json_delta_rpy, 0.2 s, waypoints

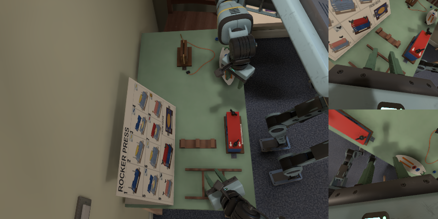R 381 -143 188, 0 0 -100, 58 -81 0, 49. L 538 191 142, 24 -75 -61, -95 -30 0, 29. Base. Camera 617 366 1093, 5 -44 -90, -98 14 -12

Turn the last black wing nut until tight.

{"done": true}
